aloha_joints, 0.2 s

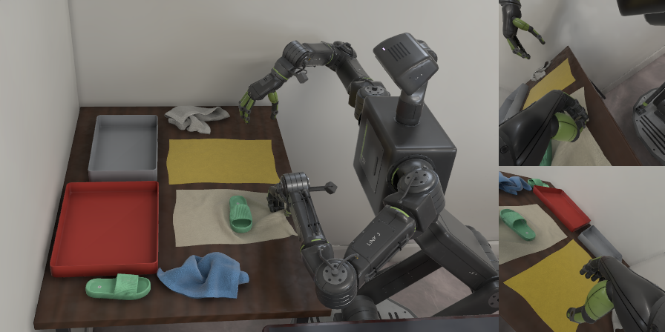R joints 88 89 -62 135 -93 78 -145, 359 -304 955, 1 0 -100, 98 22 1, 69, tips 15 5 124, 21 89 126, 4 89 125, -13 89 121, -27 92 108. L joints 64 38 -71 127 81 -63 -7, 312 0 814, -1 -7 -100, 0 100 -7, 0, tips 16 -52 119, 22 -59 125, 4 -56 123, -13 -54 122, -27 -56 109. Torso joints 285. Base. Camera 640 1390 1935, -12 -82 -56, -99 11 6
[1.125, 0.668, -1.237, 2.219, 1.406, -1.099, -0.121, 0.00, 0.016, -0.052, 0.119, 0.022, -0.059, 0.125, 0.004, -0.056, 0.123, -0.013, -0.054, 0.122, -0.027, -0.056, 0.109, 1.539, 1.551, -1.077, 2.354, -1.617, 1.362, -2.527, 0.72, 0.015, 0.005, 0.124, 0.021, 0.089, 0.126, 0.004, 0.089, 0.125, -0.013, 0.089, 0.121, -0.027, 0.092, 0.108, 0.285, 0.000, 0.000, 0.000]

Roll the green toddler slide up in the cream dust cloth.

[1.142, 0.663, -1.223, 2.208, 1.442, -1.111, -0.120, 0.00, 0.019, -0.068, 0.109, 0.020, -0.040, 0.117, 0.004, -0.051, 0.121, -0.013, -0.055, 0.122, -0.027, -0.057, 0.109, 1.539, 1.551, -1.077, 2.354, -1.617, 1.362, -2.527, 0.72, 0.015, 0.005, 0.124, 0.021, 0.088, 0.126, 0.004, 0.089, 0.125, -0.012, 0.089, 0.121, -0.027, 0.092, 0.108, 0.285, 0.000, 0.000, 0.000]
